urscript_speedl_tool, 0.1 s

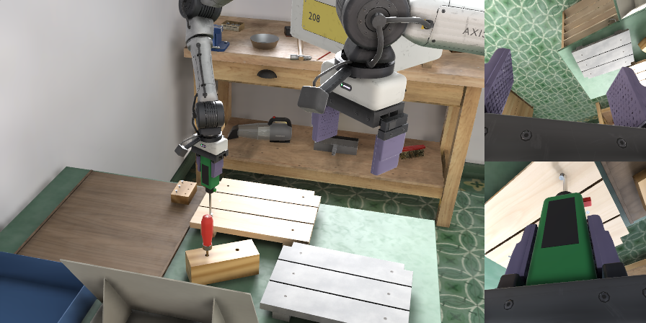R -78 876 1486, 0 100 1, -78 -1 62, 42. L 148 355 667, 0 100 0, -60 0 80, 94. Base. Camera 1088, 1 50 87, 100 -2 0

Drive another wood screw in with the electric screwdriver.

speedl(in_tool([0.000, 0.000, 0.000, 0.00, 0.00, 0.00]), a=5) # right
rq_move(168) # right
speedl(in_tool([0.000, 0.000, 0.000, 0.00, 0.00, 0.00]), a=5) # left
rq_move(0) # left
set_base([0.000, 0.000, 0.00])
